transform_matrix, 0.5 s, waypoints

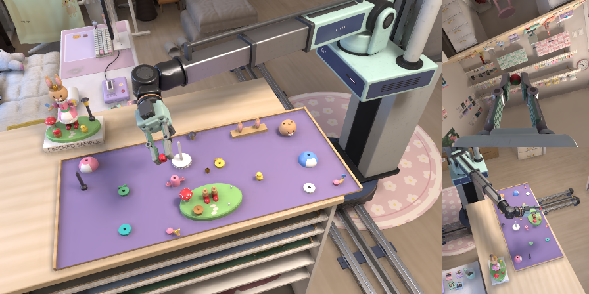R 868 454 1076, 1 97 -22, -94 9 32, 19. Base. Camera 879 1042 1669, -17 -68 -71, -96 29 -4
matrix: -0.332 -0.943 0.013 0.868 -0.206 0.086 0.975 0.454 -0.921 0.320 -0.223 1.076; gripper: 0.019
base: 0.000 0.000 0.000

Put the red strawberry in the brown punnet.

matrix: -0.259 -0.965 -0.033 0.831 -0.850 0.212 0.482 0.477 -0.458 0.153 -0.876 1.007; gripper: 0.000
